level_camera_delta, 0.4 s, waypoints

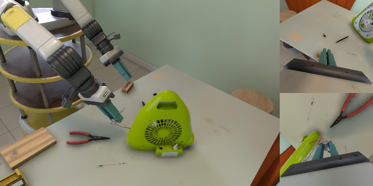R -51 519 532, 53 85 6, -72 41 56, 23. L -22 531 820, 64 71 -30, -43 0 -90, 6. Camera 603, 4 60 80, 100 -6 0

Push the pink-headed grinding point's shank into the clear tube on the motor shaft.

R500500500500500500477 L507459426462507514494
